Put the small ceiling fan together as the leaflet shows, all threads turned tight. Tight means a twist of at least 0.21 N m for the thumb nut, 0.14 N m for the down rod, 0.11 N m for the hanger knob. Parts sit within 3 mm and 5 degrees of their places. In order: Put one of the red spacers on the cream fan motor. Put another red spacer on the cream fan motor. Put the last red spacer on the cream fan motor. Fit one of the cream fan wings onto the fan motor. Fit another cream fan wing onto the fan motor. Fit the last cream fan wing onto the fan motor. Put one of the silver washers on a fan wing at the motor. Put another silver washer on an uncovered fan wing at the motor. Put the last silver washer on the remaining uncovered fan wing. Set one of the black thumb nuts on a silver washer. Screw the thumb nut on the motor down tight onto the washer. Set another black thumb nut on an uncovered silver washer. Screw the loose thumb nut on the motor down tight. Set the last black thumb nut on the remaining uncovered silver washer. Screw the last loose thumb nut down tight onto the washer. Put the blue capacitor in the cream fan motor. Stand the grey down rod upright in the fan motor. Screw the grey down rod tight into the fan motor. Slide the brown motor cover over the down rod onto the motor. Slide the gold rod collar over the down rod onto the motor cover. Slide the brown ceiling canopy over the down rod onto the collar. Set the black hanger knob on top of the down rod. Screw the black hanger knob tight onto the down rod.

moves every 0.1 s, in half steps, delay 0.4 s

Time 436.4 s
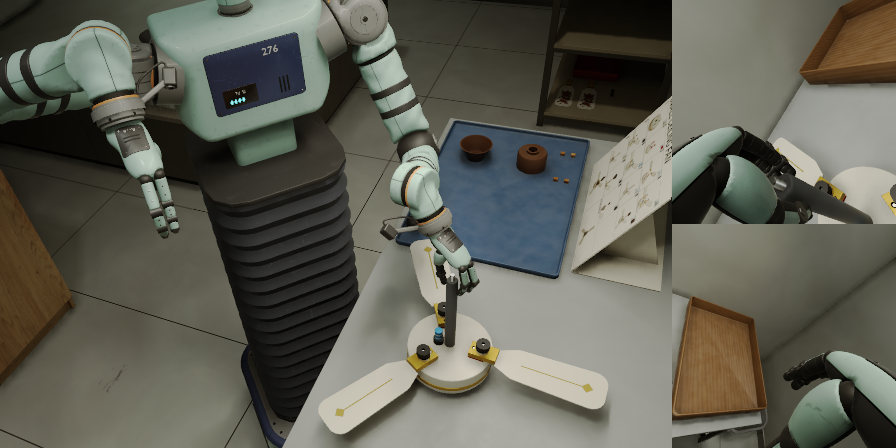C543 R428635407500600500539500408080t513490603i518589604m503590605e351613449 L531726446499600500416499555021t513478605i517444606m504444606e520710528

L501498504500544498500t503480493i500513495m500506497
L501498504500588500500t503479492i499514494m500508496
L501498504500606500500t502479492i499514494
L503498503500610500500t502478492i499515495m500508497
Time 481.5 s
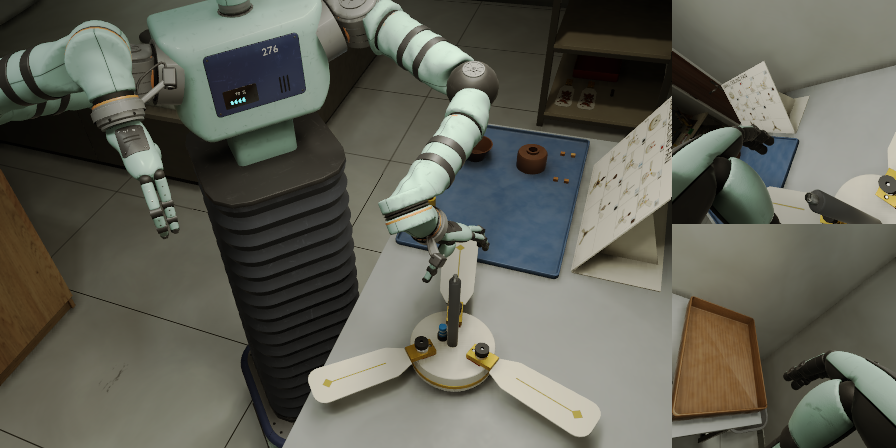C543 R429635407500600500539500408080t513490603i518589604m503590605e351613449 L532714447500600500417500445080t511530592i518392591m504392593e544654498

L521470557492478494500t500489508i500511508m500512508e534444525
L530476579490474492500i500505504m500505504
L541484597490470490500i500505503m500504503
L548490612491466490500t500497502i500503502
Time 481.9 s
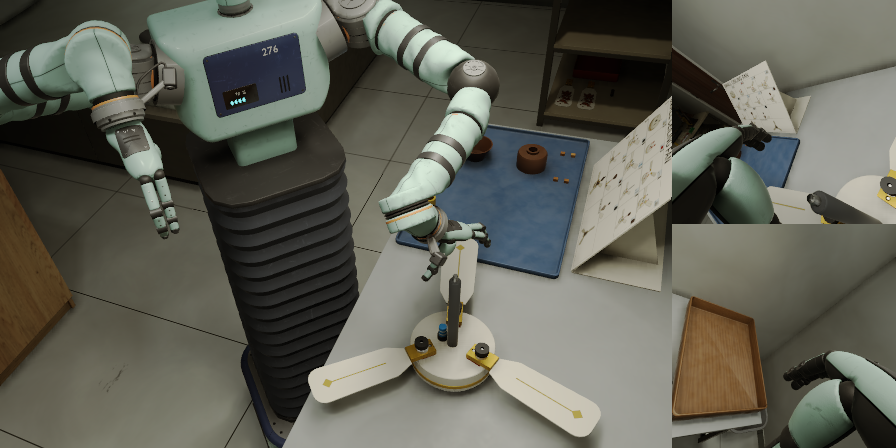C543 R429635407500600500539500408080t513490603i518589604m503590605e351613449 L533712449502600498419500441080t513527593i518395593m503394595e547650500

L551498618491466490500t500501499i500505502m500503501
L549504618491468488500t500506496i500501500m500501500
L549508618493468485500t500501499
L549510618495470487500t500495502i500502501m500501501
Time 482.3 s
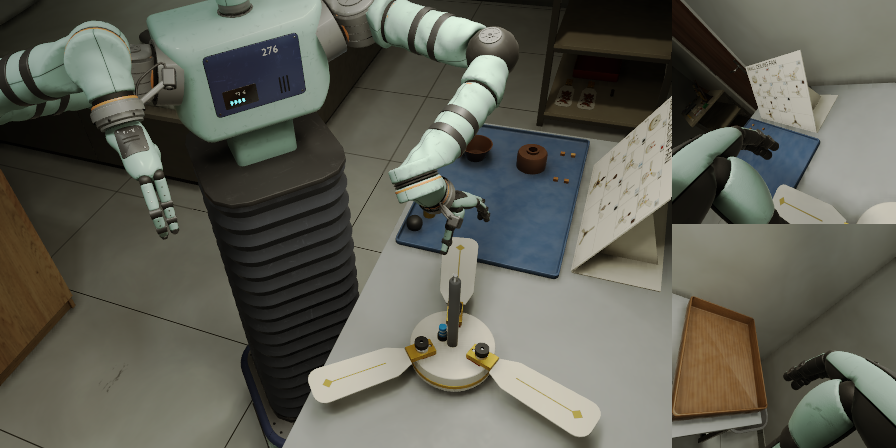C543 R429635407500600500539500408080t513490603i518589604m503590605e351613449 L541708466509599491432500426080t513518599i518403600m504403601e558640513

L551514618495470487500t500484506i500509503m500505501
L551518618495470485500t500500501i500499500m500499500
L549522616496470484500t500499500i500499500m500501500
L548526614497472486500t500507497i500494498m500497499e509504594
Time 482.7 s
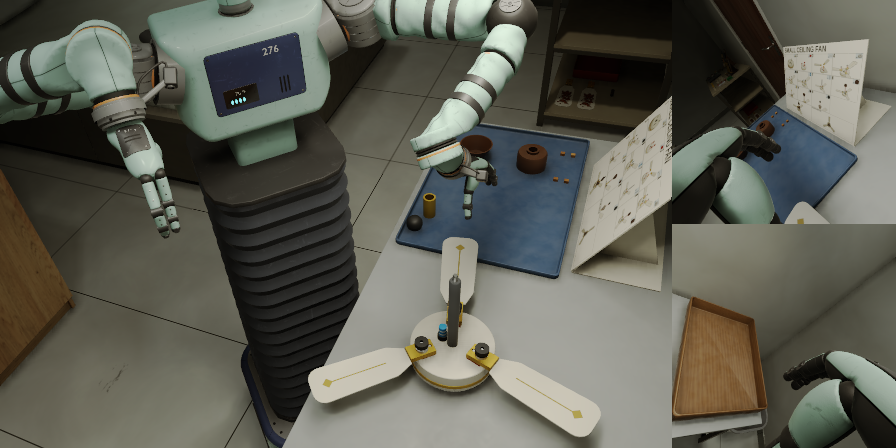C543 R429635407500600500539500408080t513490603i518589604m503590605e351613449 L552710491522597488452500412080t513520598i518406601m504405602e567636533

L550528612497472486500t500502499e501502586
L550530610498474484500t500502499e497496577
L548534610498474484500m500499500
L547534608498474484500
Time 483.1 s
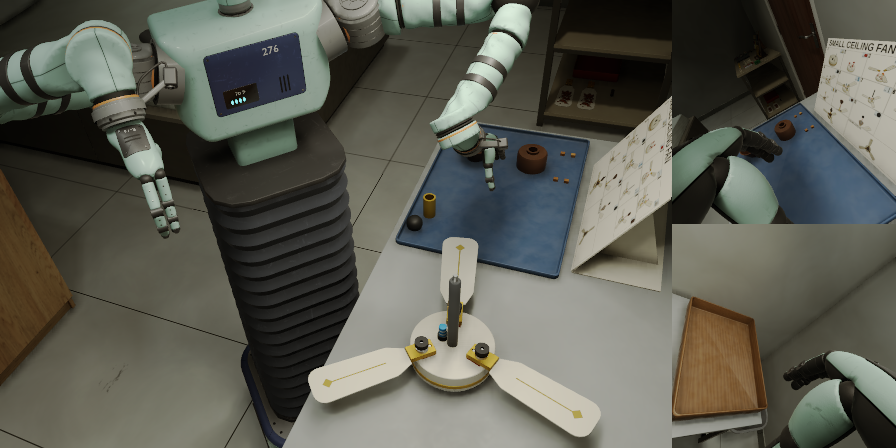C543 R429635407500600500539500408080t513490603i518589604m503590605e351613449 L564714516534593490472500404080t513514601i518407602m504406602e571636554

L546538604501476485500
L544542605501476485500
L544546603501476485500
L546550602501476485500
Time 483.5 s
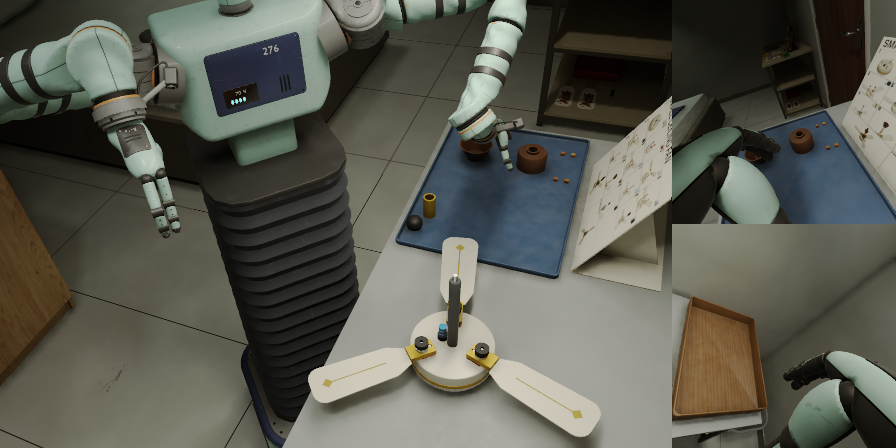C543 R429635407500600500539500408080t513490603i518589604m503590605e351613449 L576722541546589496492499400080t513516600i518405601m504404602e570635569

L543554601501478485500
L543556599503478487500
L542560595503478487500
L540564594503480487500
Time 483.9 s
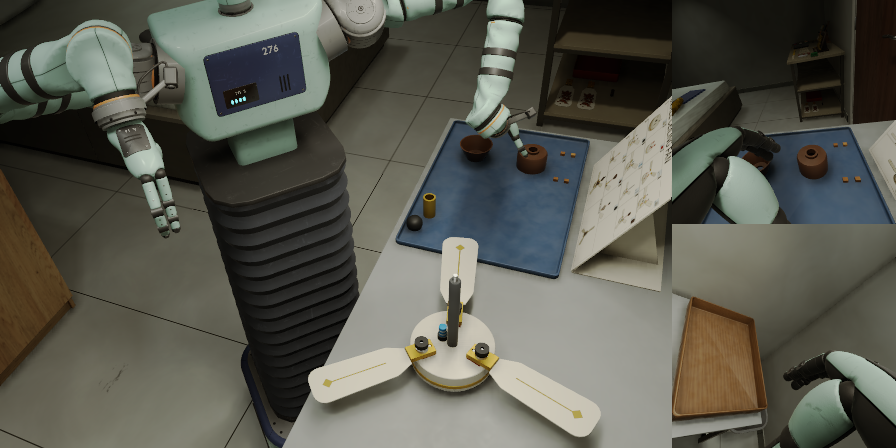C543 R429635407500600500539500408080t513490603i518589604m503590605e351613449 L587732564556583506511500401080t513516600i518405601m504404602e569637575

L536566586502480489500
L532568577502482491500
L524562562503484493500
L517556547503486493500
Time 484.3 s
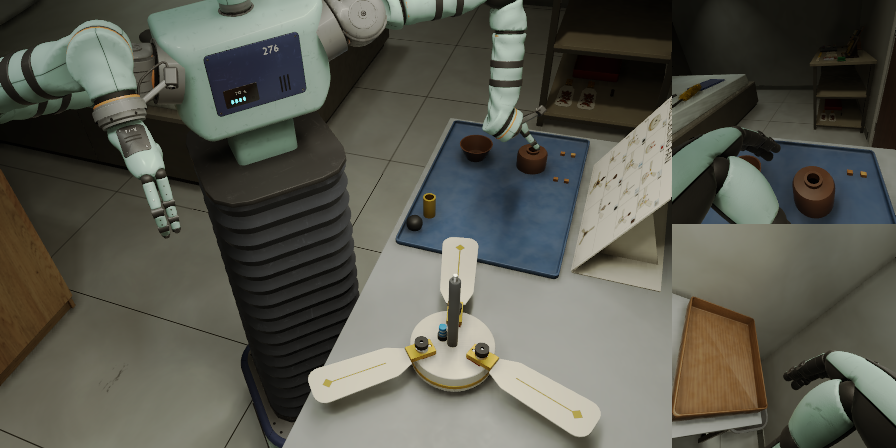C543 R429635407500600500539500408080t513490603i518589604m503590605e351613449 L597746586562577517527500404080t513516600i518405601m504404602e569647575

L511544528501490496500
L503532514500492498500
L497516507
L496504501
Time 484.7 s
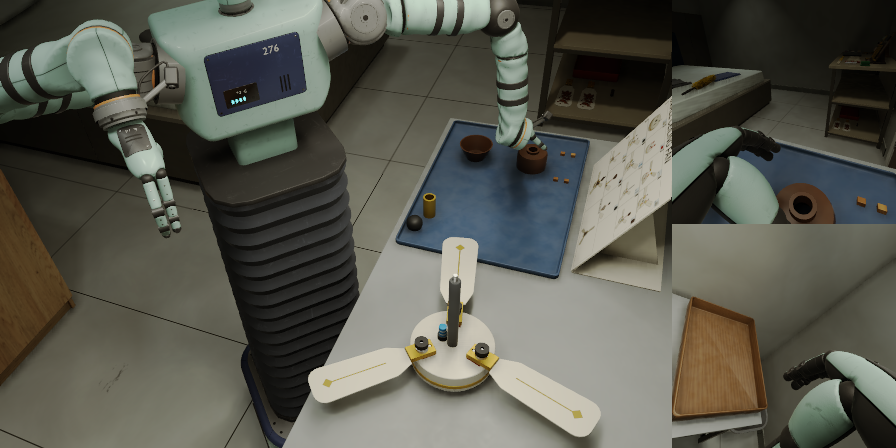C543 R429635407500600500539500408080t513490603i518589604m503590605e351613449 L605761602564572527539500408080t513516600i518405601m504404602e567663573

hold
hold
hold
hold
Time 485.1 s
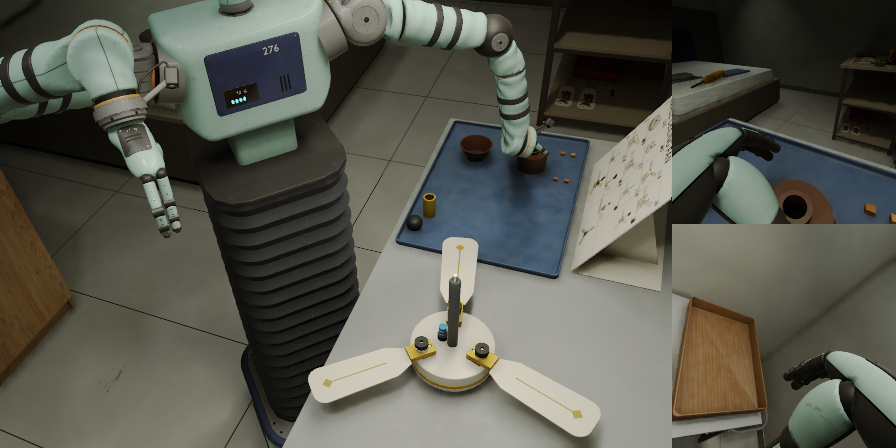C543 R429635407500600500539500408080t513490603i518589604m503590605e351613449 L606767606563571531544500410080t513516600i518405601m504404602e566669572

hold
L498496498
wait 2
L500508500502500500500
L502520500
L500526500
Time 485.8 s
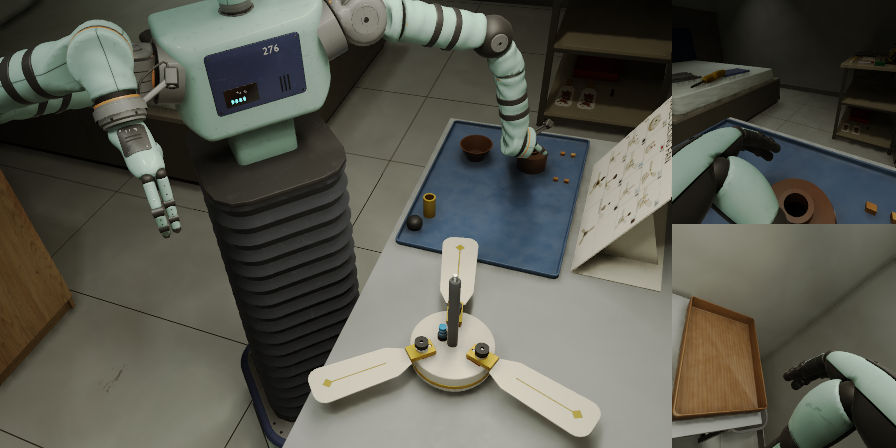C543 R429635407500600500539500408080t513490603i518589604m503590605e351613449 L606767605563571530544500410080t513516600i518405601m504404602e566669572

L500526500
L498524500
L496520501t500499502i500503502m500503502
L496514501t500493504i500508504m500508503
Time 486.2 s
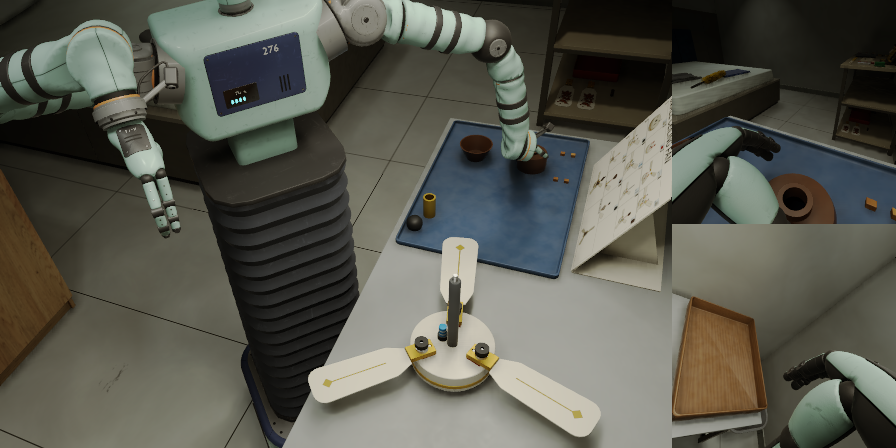C543 R429635407500600500539500408080t513490603i518589604m503590605e351613449 L606770605563571531544500410080t513516600i518405601m504404602e564674571

L498508500t500489504i500512504m500512503
Lt500485503i500512503m500512502
Li500508501m500510501
Lt500497500
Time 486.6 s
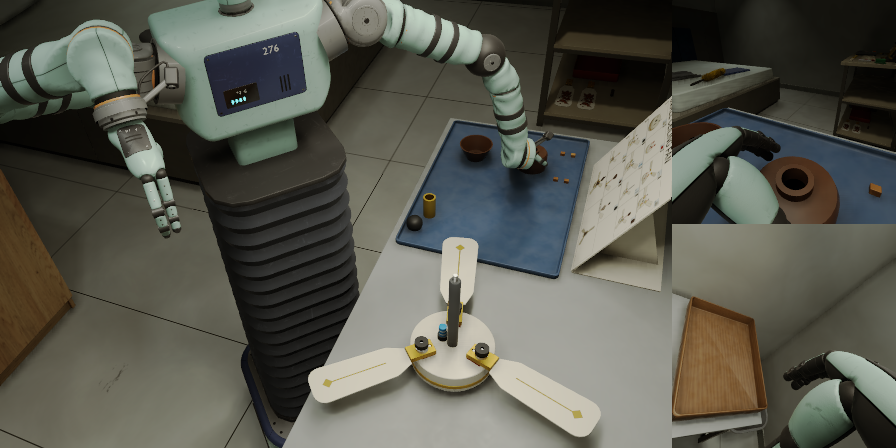C543 R429635407500600500539500408080t513490603i518589604m503590605e351613449 L606776605563571531544500410080t513516601i517406602m504405603e561680570

Lt500505499i500504501m500501500
Lt500496501i500508502m500503500
Lt501486502i500512501m500504500
Lt501481502i500512501m500506500
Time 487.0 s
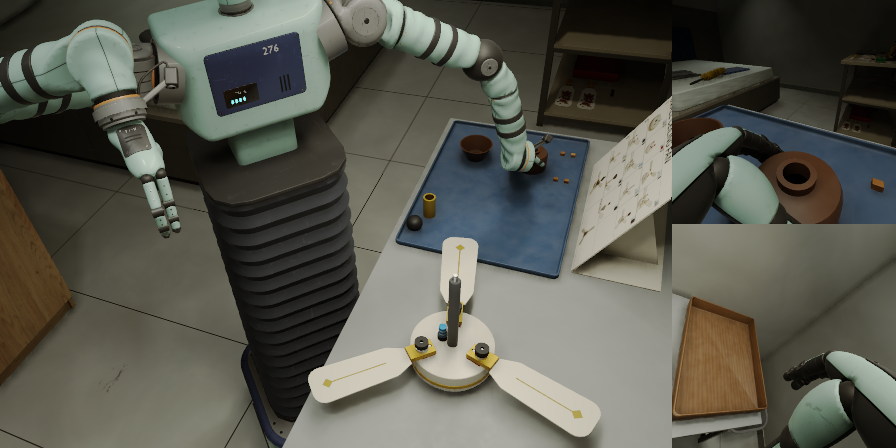C543 R429635407500600500539500408080t513490603i518589604m503590605e351613449 L606777605563571531544500410075t513505604i517417605m504418605e561681570

Lt501480503i500516500m500511500
L498498502t501476504i500518500m500512500
L498496502m500511499
L498492500t500476503i499515499m500509499
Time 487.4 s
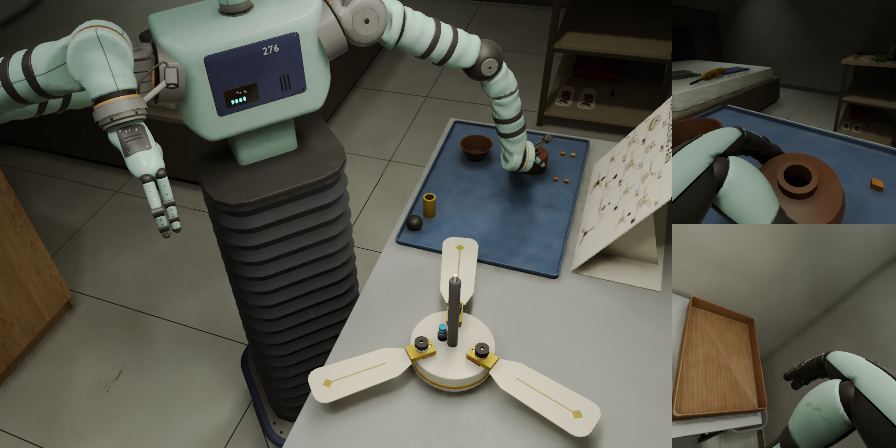C543 R429635407500600500539500408080t513490603i518589604m503590605e351613449 L606777605563571531544500410074t513507604i518420606m504420605e561681570

L498488500
L498480500e511480495
L498476500
L498470502
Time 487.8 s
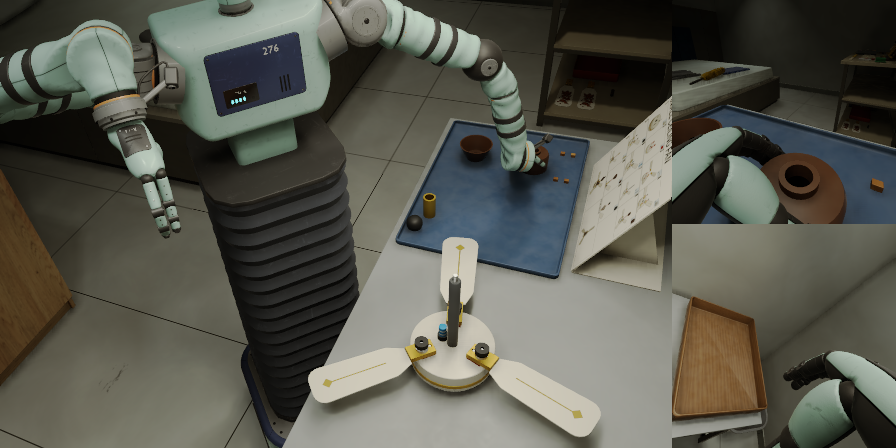C543 R429635407500600500539500408080t513490603i518589604m503590605e351613449 L606777605563571531544500410074t513508604i518421605m503422605e561681570

L496468501
L498468500
L498468502
L498478502
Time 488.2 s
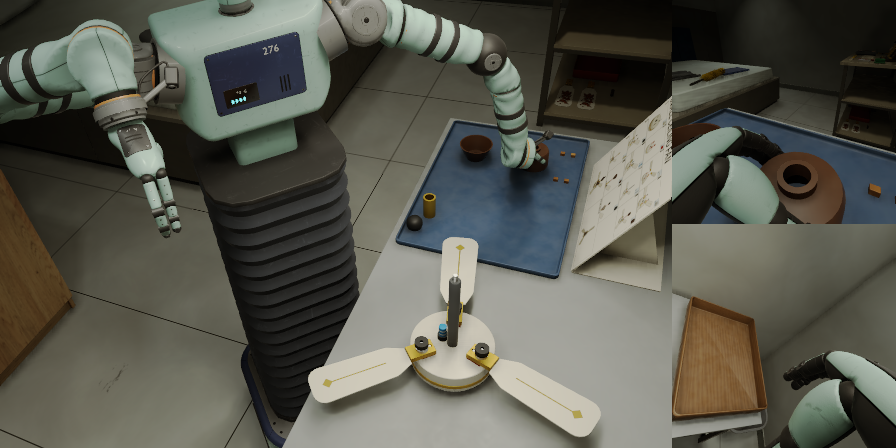C543 R429635407500600500539500408080t513490603i518589604m503590605e351613449 L606773605564571531544500410073t513507604i518421605m503421605e564675570

hold
L498496500
hold
L498492498
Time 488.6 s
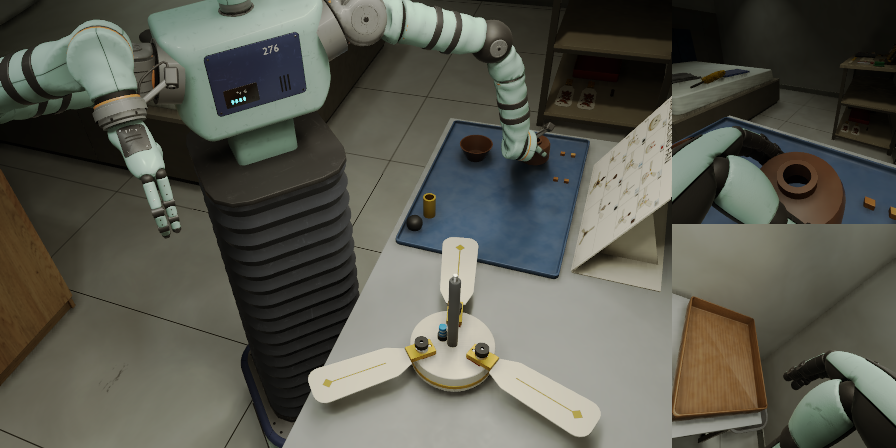C543 R429635407500600500539500408080t513490603i518589604m503590605e351613449 L606767605564571531544500410073t513507604i518420604m503421605e566669571

L496476491500508500500
L495458477500516500500
L492448457500520500500i499517501
L488442437500522500500
L483438418500526500500
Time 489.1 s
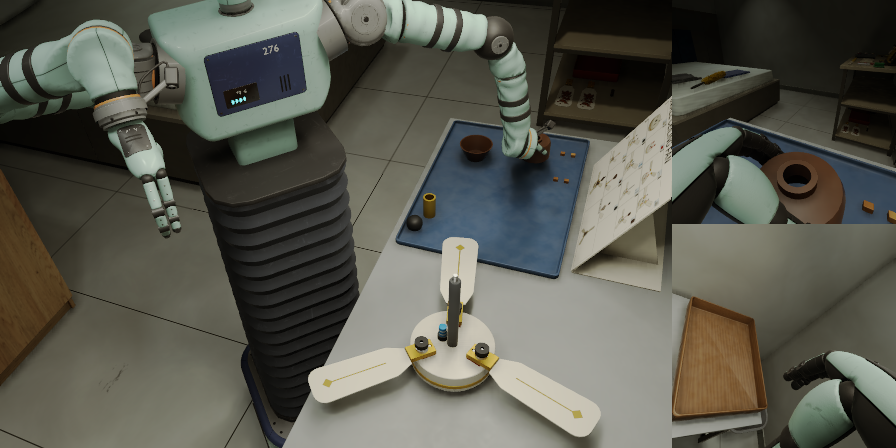C543 R429635407500600500539500408080t513490603i518589604m503590605e351613449 L606766604564571531543500410073t513507604i518420605m503421605e567667571

L480436404502530500500
L478440396502530500500
L476444393500530500500
L472446394500532500500
